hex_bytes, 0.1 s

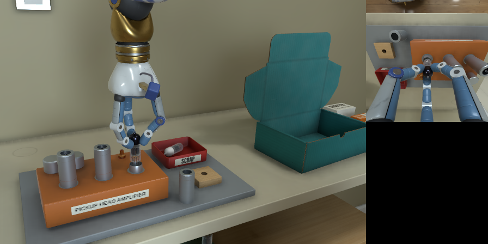R -85 248 591, 0 100 1, -100 0 5, 15, tips 0 -15 145, 15 9 146, -13 7 146. Camera 1183, 1 34 94, 100 -3 0

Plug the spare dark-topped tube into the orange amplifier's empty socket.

7FB7FF847800800800FF98008008008008008008037FF7F2
